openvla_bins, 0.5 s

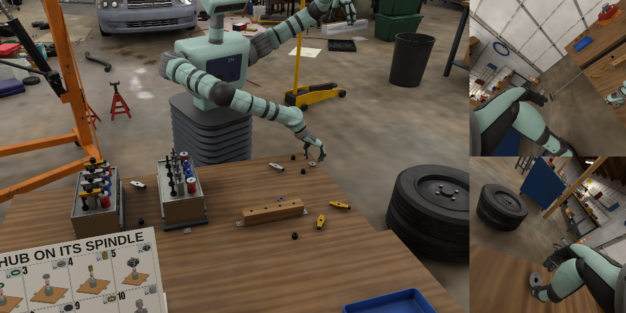R 322 5 1480, 1 85 53, 97 13 -23, 38, tips 12 14 104, 17 64 105, 4 65 105. L 408 -525 1389, 1 85 53, -57 -43 70, 81, tips 13 10 103, 18 -89 104, 3 -90 105. Base. Camera 834, -1 -85 -53

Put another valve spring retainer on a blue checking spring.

128 139 135 128 128 128 120 128 128 128 128 128 128 128 128 128 128 128 128 128 128 128 255 128 128 128 128 128 128 128 128 128 128 128 128
